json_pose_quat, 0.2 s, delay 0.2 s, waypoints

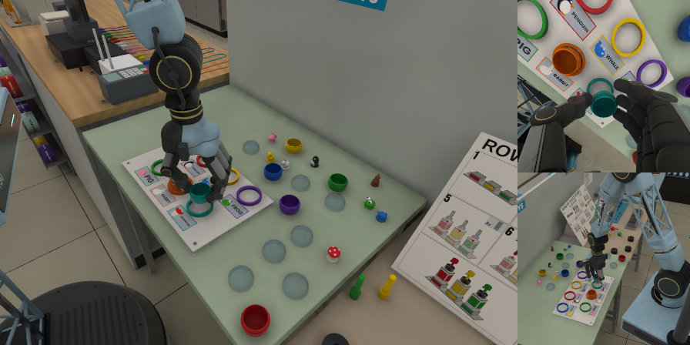R 497 -61 73, 3 -2 -100, 87 -50 4, 40, tips 0 -31 175, 30 25 176, 0 32 178, -30 28 178. Base. Camera 381 -567 548, 35 67 -65, 90 -44 2
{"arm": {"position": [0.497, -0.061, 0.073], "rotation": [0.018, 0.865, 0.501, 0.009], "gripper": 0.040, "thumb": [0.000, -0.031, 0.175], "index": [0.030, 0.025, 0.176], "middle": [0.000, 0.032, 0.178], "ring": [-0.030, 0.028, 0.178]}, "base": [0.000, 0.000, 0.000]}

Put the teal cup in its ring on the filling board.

{"arm": {"position": [0.490, -0.056, 0.065], "rotation": [0.015, 0.865, 0.501, 0.008], "gripper": 0.026, "thumb": [0.000, -0.023, 0.173], "index": [0.030, 0.025, 0.177], "middle": [0.000, 0.022, 0.176], "ring": [-0.030, 0.026, 0.176]}}
